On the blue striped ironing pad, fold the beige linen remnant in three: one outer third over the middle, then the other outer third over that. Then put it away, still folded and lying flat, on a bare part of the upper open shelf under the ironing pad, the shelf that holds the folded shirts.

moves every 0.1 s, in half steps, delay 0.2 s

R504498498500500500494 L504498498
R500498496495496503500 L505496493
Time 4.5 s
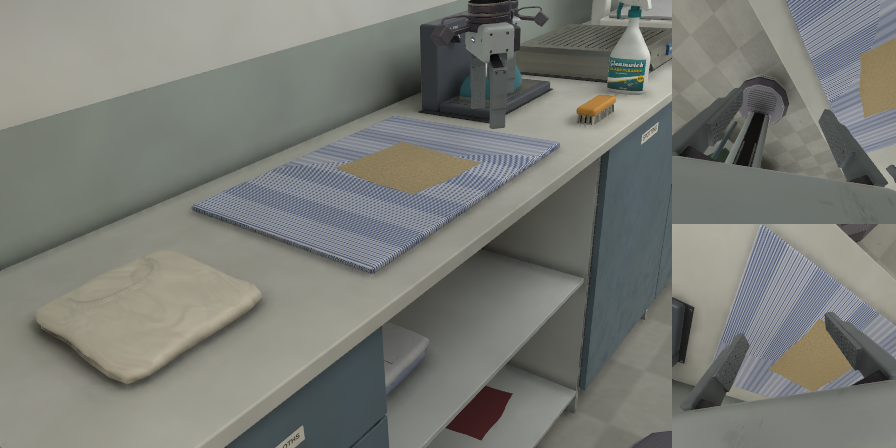C525 R577598608500600500507500400104e634506617 L549583507500600500493500600104e588505460

R493498490489488508488 L505492484
R482500484476476515500 L505482468e507478476
R473500476465464524493 L506474453e515460465
R465500469455456534500 L509466441e518456454
R460496467450450543490 L510464438e520460453
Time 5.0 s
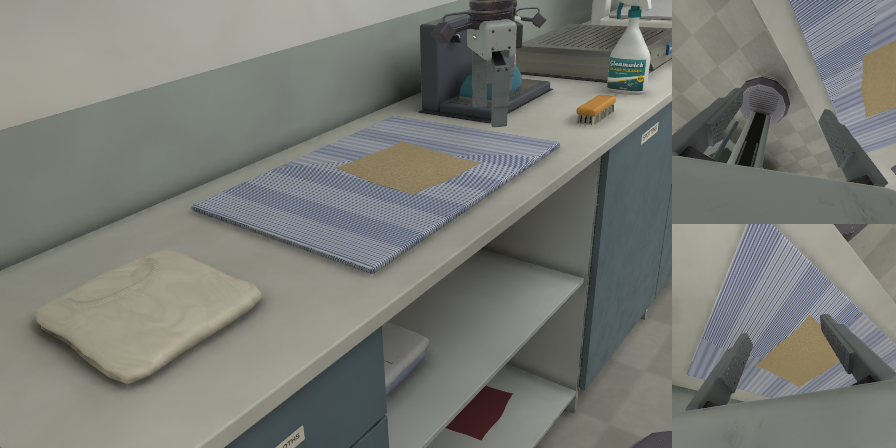C525 R574598606495599491516492402092e637509620 L549581504500600500493500600104e589503457

R455496468453448551500 L509464436e520462453
R455494468458450557489 L506464435e517470456
R455494468462450564500e506582515 L507464433e516476455
R454492470467452568490e496568509 L507464433e517478456
R456490474472458570500 L508464434e519478460
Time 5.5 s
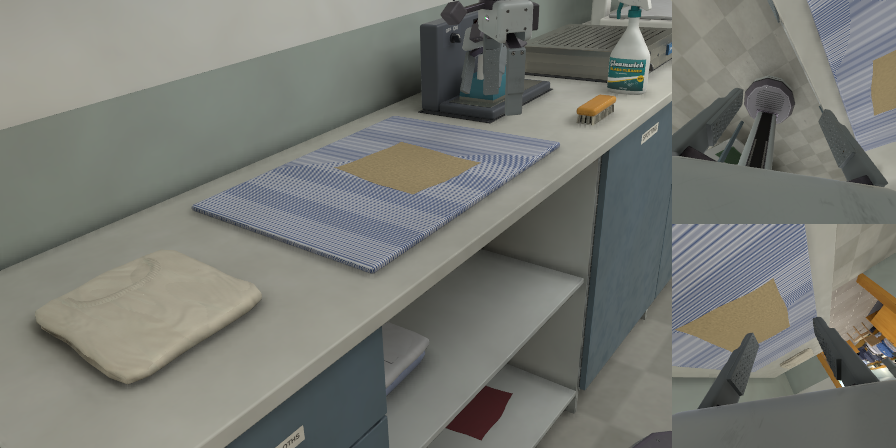C525 R562597598471576441568473432070e645532629 L551571487500600500493500600104e594492443

R459492479478464569490 L509464436e522478465
R464498488487470568500e470578496 L508464434e527476470
R467500493495474566488e464576492 L509462436e528476471
R469502497501478565500 L509464436e524480473
R469506501509478568488 L509464436e522482474
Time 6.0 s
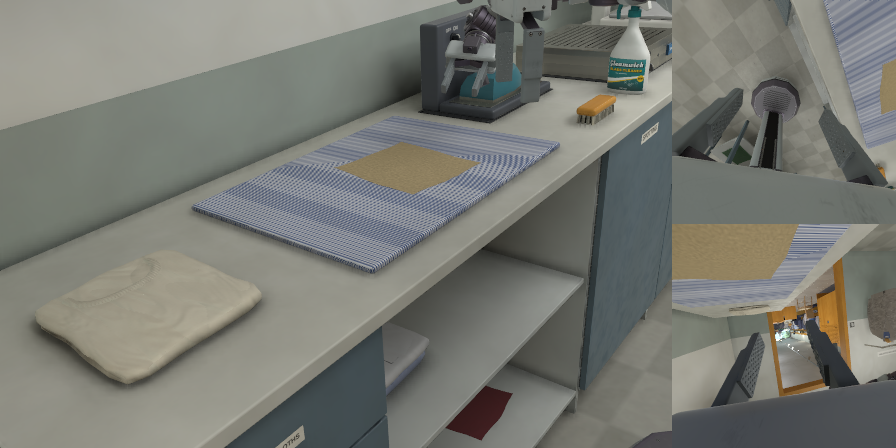C525 R550596593461540417592514464053e641549630 L552562470500600500493500600104e600486430

R471514509519478569500 L507464433e528478480
R470518516529480571490 L508464434e536474487
R475526525536482567500 L507466437e532478492
R480532531543482563500 L508466443
R484534538552482558500 L508472452
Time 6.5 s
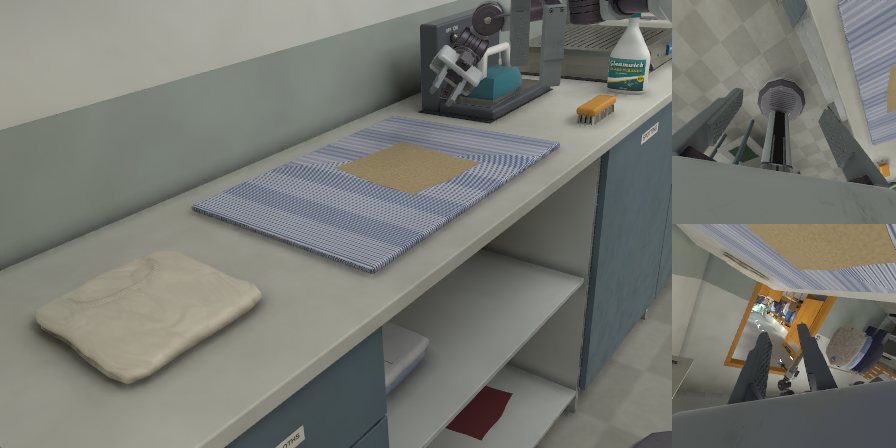C525 R541600596458528413571569488032e630558626 L553553454500600500493500600104e608479422

R485540544560480556500 L506480465
R487542548566478555500 L504490478
R490542549571476550500 L503496489
R492542552575476546500
R494538551575474541500
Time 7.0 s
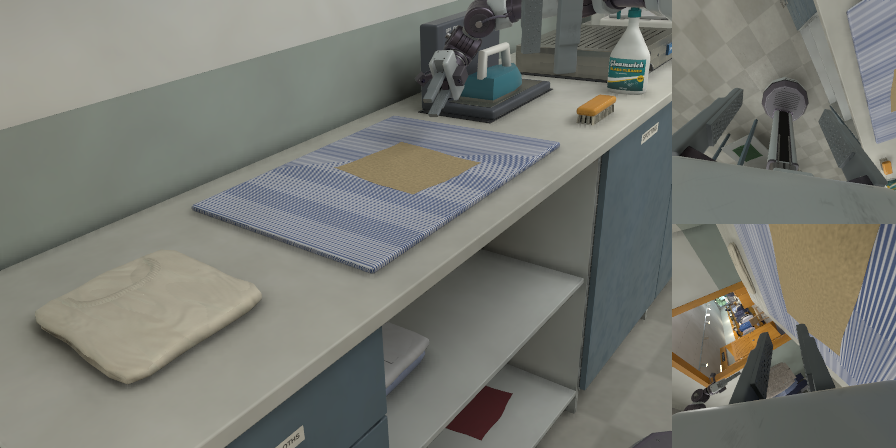C525 R537609606456544422530589534032e623553624 L554548445500600500493500600104e613476420

R494536551577470538500
R494534551580468534500
R493530549579468528500
R494528547574470523500
R495520537562474518500
